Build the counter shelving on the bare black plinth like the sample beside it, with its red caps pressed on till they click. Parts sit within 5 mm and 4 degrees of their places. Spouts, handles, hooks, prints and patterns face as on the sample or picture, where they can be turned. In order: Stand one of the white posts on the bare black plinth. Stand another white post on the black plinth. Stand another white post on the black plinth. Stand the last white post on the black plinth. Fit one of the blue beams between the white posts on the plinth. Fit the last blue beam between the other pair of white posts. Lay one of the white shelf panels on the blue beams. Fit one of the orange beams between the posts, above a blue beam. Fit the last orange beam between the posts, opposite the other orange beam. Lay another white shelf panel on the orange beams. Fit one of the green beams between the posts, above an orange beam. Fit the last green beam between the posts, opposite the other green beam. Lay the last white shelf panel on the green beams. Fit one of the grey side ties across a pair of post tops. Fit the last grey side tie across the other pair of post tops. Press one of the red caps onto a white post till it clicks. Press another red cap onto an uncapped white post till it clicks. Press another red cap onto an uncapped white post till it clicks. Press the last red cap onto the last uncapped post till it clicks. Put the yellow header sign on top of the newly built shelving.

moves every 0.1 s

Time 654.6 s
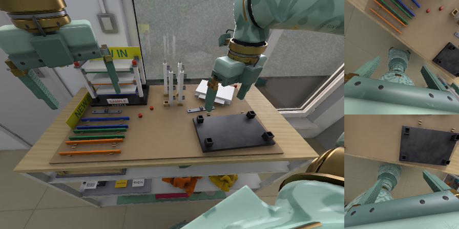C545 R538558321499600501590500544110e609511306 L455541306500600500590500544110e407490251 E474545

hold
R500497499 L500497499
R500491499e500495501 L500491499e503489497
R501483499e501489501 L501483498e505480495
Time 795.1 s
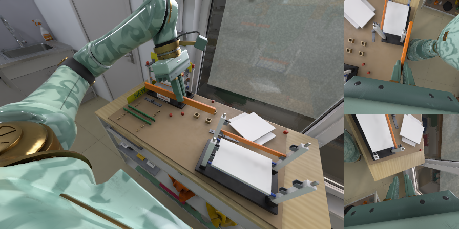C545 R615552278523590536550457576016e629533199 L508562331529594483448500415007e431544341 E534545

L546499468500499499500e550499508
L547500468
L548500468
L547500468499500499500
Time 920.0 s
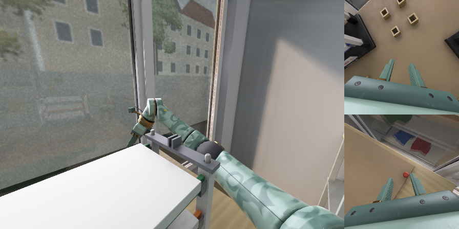C515 R449571384442582503507501600045e528554336 L397564241472591532595530497039e383540163 E459515

R489513508
R495511505
R498509503500500501500
R499505501
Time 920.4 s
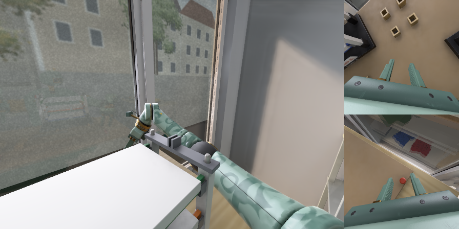C515 R445576387442581503507501600045e524555335 L397564241472591532595530497039e383540163 E459515

hold
hold
hold
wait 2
R501507499
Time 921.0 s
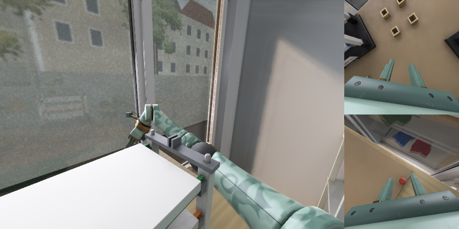C515 R445577387441581503507501600045e524555335 L397564241472591532595530497039e383540163 E459515

R501514498
R500516499
R500515499
R500513499
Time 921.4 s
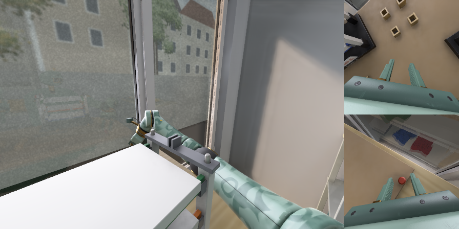C515 R445584387441581503507501600045e526560335 L397564241472591532595530497039e383540163 E459515

R501511499
hold
R501501500
hold
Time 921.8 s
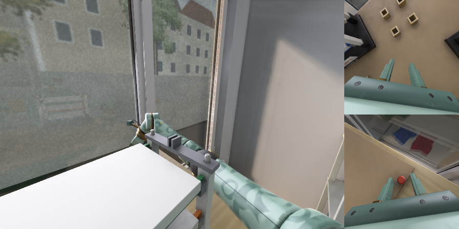C515 R445587387441581503507501600045e526562335 L397564241472591532595530497039e383540163 E459515

R500499500500500500460
R500499499500500500460
R500499499500500500472
hold
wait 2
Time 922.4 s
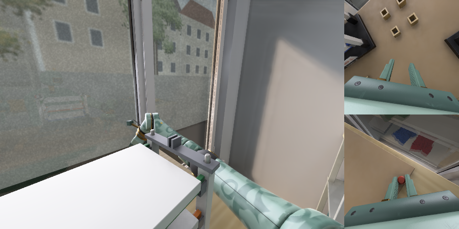C515 R445587387441581503507501600020e526562335 L397564241472591532595530497039e383540163 E459515

R501491500
R502482499
R507473496500499500500
R513468493500497499500
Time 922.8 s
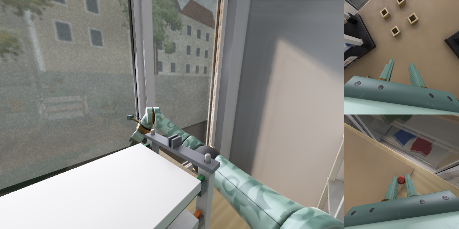C515 R447580386441581503506501600020e527558335 L397564241472591532595530497039e383540163 E459515

R524466487500494499500
R535468480500491499500
R542471477500489499500
R543473475500489498500
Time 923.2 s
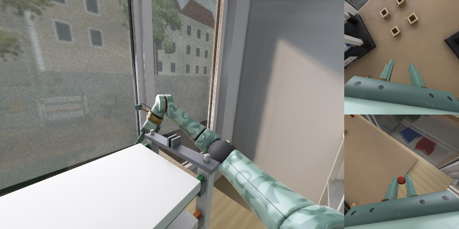C515 R460566379443582497495500600020e540555339 L397564241472591532595530497039e383540163 E459515

R541474473499489498500
R541474470499489499500
R538474468499489499500e531494499
R537473466499489499500
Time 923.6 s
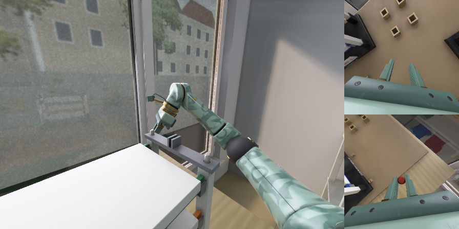C515 R478555366445583489479499598020e556552339 L397564241472591532595530497039e383540163 E459515

R535473464499489499500
R533472462500488499500
R531473461499488500500
R529473459499489500500
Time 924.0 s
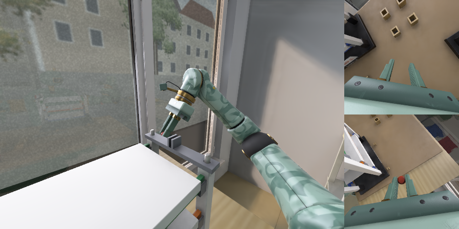C515 R494542348449583479462499592020e567548337 L397564241472591532595530497039e383540163 E459515

R527472458499489500500
R525472457499489500500
R523472456499489500500
R520473455499489501500
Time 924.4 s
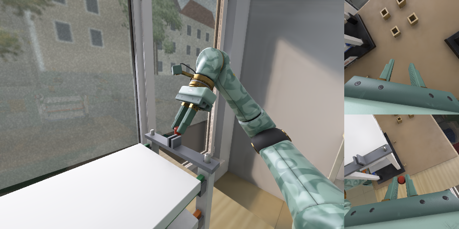C515 R505530330453583472448499585020e573543336 L397564241472591532595530497039e383540163 E459515

R517473453499489501500e502487498
R515473452498489501500e501486498
R512474451498489501500e493485500
R510475450498489502500e486487502
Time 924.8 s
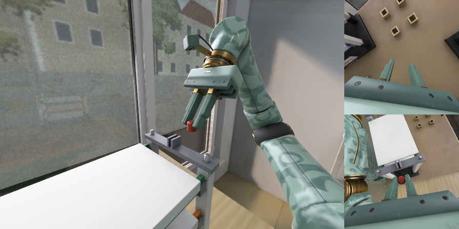C515 R511520309457583464435499576020e573537335 L397564241472591532595530497039e383540163 E459515

R508480453499491502500e480492504
R506486459499493501500e479493504
R504495470e484498503
R503502481
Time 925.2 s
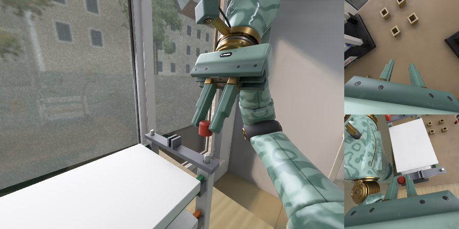C515 R513516294459582460430499571020e566534336 L397564241472591532595530497039e383540163 E459515

R502506489499499501500
R501508492
R500509496
R501507498
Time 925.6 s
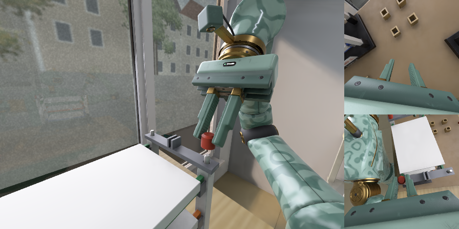C515 R514520291459581459429499570020e565537337 L397564241472591532595530497039e383540163 E459515

R501503500
hold
hold
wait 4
R500502498
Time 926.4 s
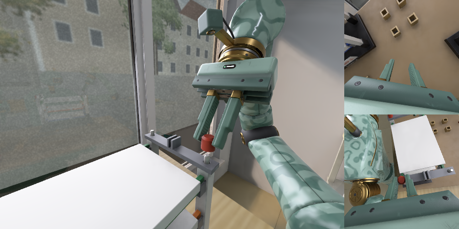C515 R514520291459581459429499571020e565538337 L397564241472591532595530497039e383540163 E459515

R500505498
R500506498
R500505499
R500505499
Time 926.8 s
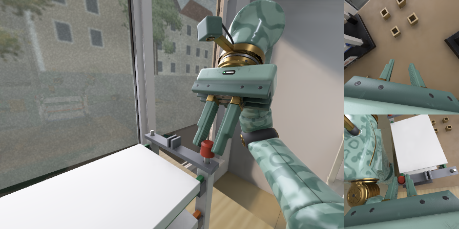C515 R513523291458581459429499571020e565540337 L397564241472591532595530497039e383540163 E459515

R501504499
R501504500
R501504500
hold
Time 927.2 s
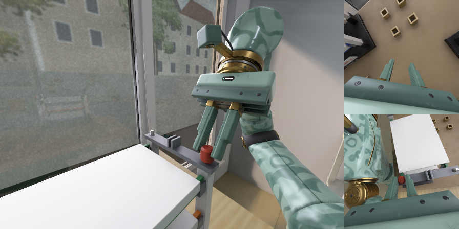C515 R513525291459581459429499571020e566542337 L397564241472591532595530497039e383540163 E459515

hold
hold
R500502499
R500505499
R499506499
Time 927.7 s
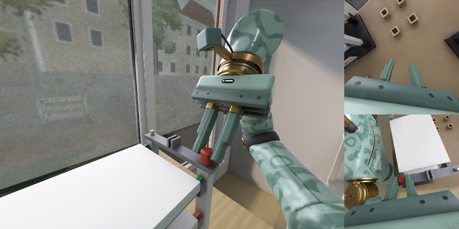C515 R513526291458581459429499571020e567542337 L397564241472591532595530497039e383540163 E459515

R499509498
R499511498
R498513498
hold
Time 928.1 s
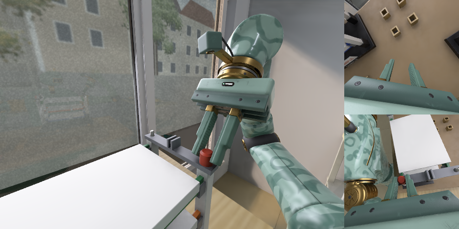C515 R513527291457580459429499571021e567544338 L397564241472591532595530497039e383540163 E459515

R499510499
hold
hold
R500506500
R501502501
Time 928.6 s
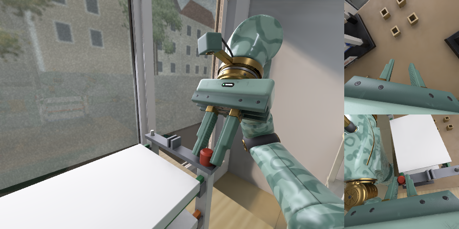C515 R513527291457581459429499571020e567544338 L397564241472591532595530497039e383540163 E459515

R501500501
R501499500
hold
hold
E502500
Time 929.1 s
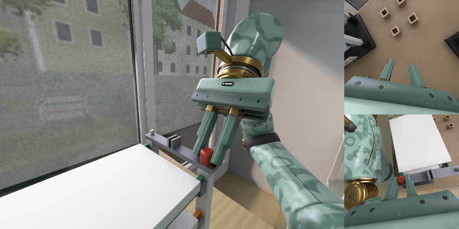C515 R513527291458581459429499571020e567543337 L397564241472591532595530497039e383540163 E459515

E519500
E548500
E579500
E597500
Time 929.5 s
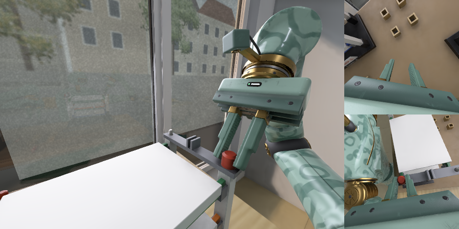C515 R524527288452581466442499581020e584543325 L401564258478591536594530482039e374540183 E469515

E596500
E572500
hold
hold
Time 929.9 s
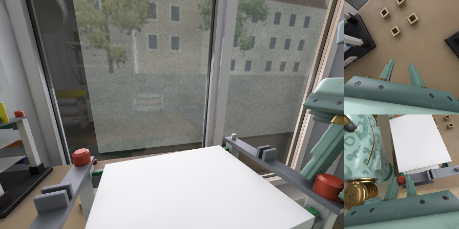C515 R543527276444581485472499596020e613543291 L417564289491591541582530451039e367540228 E488515

R501499500500500499500
hold
hold
R500499499
hold
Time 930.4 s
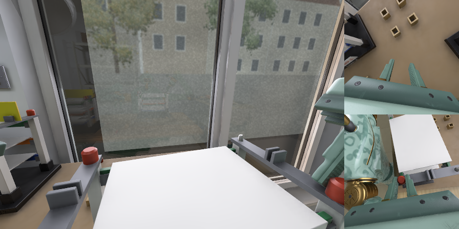C515 R544527276443581485474499597020e614543288 L419564291492591542581530450039e367540231 E490515

R501499499500500499520 L500500505500500499500
L500501514501499499500
R500494500 L499502526502495498500
R500487500 L499503539503491496500
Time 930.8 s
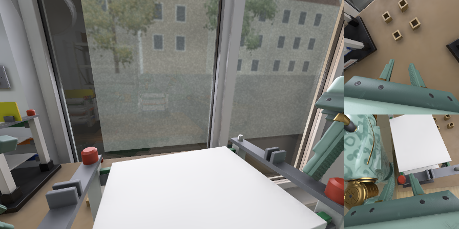C515 R544526276444582485474500597040e613542289 L418565298492590542583529453039e368541235 E490515

R502480500 L499504549504489495505
R505475502500501500500 L499504554504487494500
R515482507501505497500 L499504555505487494500
R529498515501511494500 L499504556506487494500
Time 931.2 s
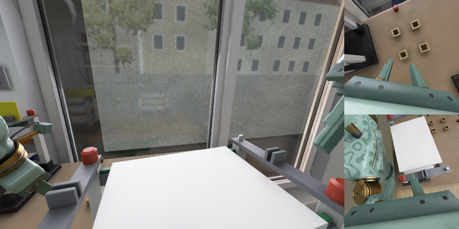C515 R547517277446583488477500597040e614534287 L418567320492589545592524470044e374544248 E490515

R539514521501516492500e535499462 L499504556506486494500
R540525525501517491500e534505457 L500503556506486493500
R536530528502518491500e527509464 L499504556506487493500
R531532531503518491500 L498504556506487493500
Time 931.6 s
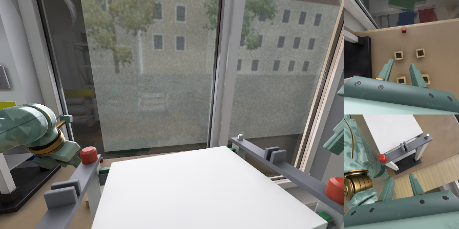C515 R561524286453588499499500600040e627536271 L417569342491587549598517489044e383547262 E490515

R527533534504519492500 L498504556506487493500
R524534537504519492500 L499503556506487493500
R521535539504519493500 L499506553506488493500
R518534540505519494500 L499510548505489494500
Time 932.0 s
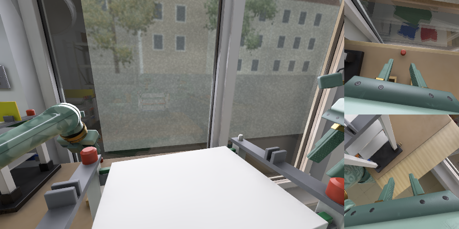C515 R574541304467593517530493595040e632541263 L416572368490584553599505511044e398548275 E490515

R514533540506519494500 L499512536504492495500
R511533541506520494500 L500512523504495497500
R504531541507519496500 L499512511
R496529542508519496500 L499511505
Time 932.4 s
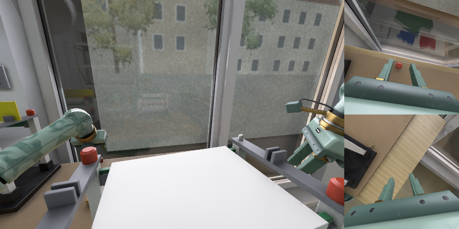C515 R579555322481593532555483582040e632545263 L416578379490583555598500519044e408550280 E490515

R488523538507517497500 L500507502
R479515530506513498500 L500503501
R477508520504507499500
R480503512502503500500
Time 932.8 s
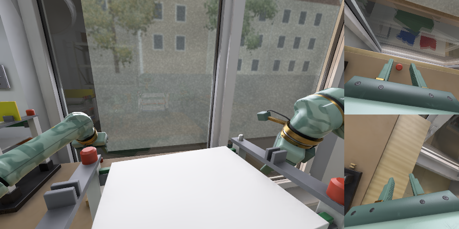C515 R572563336491591541569476568040e627548273 L416581380490582556598500519044e408551280 E490515

R487500507
R494500502
hold
hold
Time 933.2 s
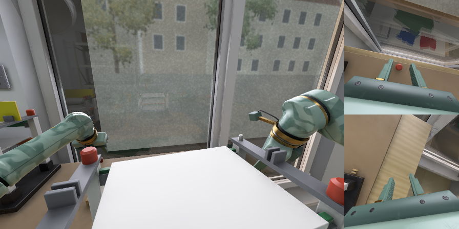C515 R569563337491590542570476567040e625548277 L416581380490582556598500519044e408551280 E490515

hold
hold
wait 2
L499506498
L499513497500500501500
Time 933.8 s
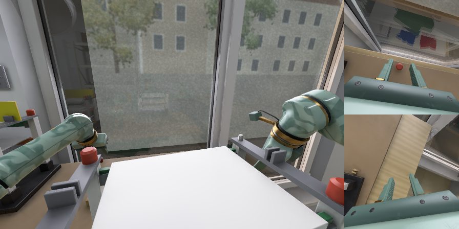C515 R569563337491590542570476567040e625548277 L416583380490582556598500519044e407552280 E490515

L498516497
L499514498
L500512499
L500510499e497501499
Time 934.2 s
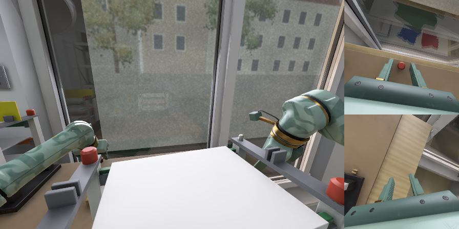C515 R569563337491590542570476567040e625548277 L416589379489582556598500519044e406555279 E490515

L500506499e498499499
hold
hold
L500499499500500500460
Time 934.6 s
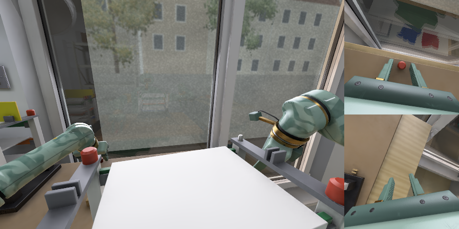C515 R569563338491590542570476567040e625548277 L416590379489582556598501519044e406555279 E490515

L500499500500500500460
L500499499500500500463
L500499499
hold
hold
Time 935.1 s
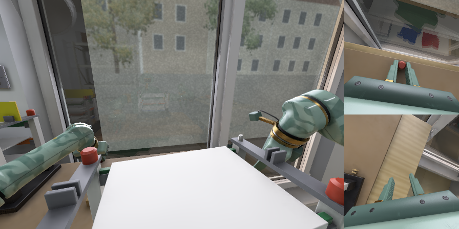C515 R569563338491590542570476567040e625548277 L416590379489582556598501519020e406555279 E490515

hold
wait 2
L500490500
L501481499
L507473495
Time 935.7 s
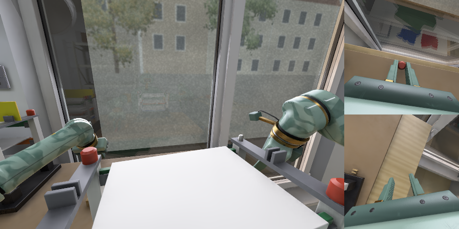C515 R569563338491590542570476567040e625548277 L416585379489582556598501519020e406553279 E490515

L514468491499502500500
L525466485499505500500
L536468480499507500500
L541471476499508500500
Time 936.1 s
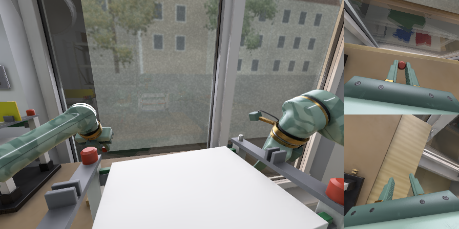C515 R569563338491590542570476567040e625548277 L428570373493583556599501511020e405548279 E490515

L543475475498508500500
L544476474498508500500
L545476474499508500500
L544476474499508499500
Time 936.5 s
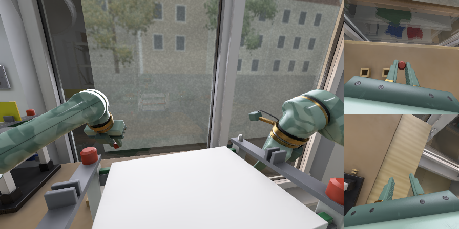C515 R569563338491590542570476567040e625548277 L448560362500583555600501499020e406543279 E490515

L545476474499508499500
L545477474499508500500
L545477474499508500500
L544476475499508500500
